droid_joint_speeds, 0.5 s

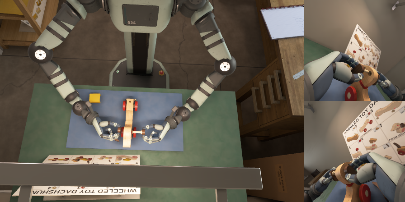R joints 71 44 59 82 -43 -12 -8, 570 -87 120, 2 100 0, 100 -2 -1, 21, tips 13 22 105, 20 55 105, 5 56 105, -8 35 47. L joints 69 36 64 78 -40 -11 -9, 580 32 124, -1 -100 1, -100 1 -1, 21, tips 12 -21 104, 20 -54 105, 5 -56 105, -8 -36 46. Torso joints 790. Base. Camera 752 6 1065, -32 6 -95, -1 100 6

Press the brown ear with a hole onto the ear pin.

[0.00, -0.04, -0.01, 0.00, -0.05, 0.06, -0.14, 0.93, 0.000, 0.000, 0.000, 0.000, 0.000, 0.000, 0.000, 0.000, 0.000, 0.000, 0.000, 0.000, -0.07, -0.07, 0.03, -0.12, -0.06, -0.10, 0.04, 0.93, 0.000, 0.000, 0.000, 0.000, 0.000, 0.000, 0.000, 0.000, 0.000, 0.000, 0.000, 0.000, 0.000, 0.000, 0.000, 0.000]
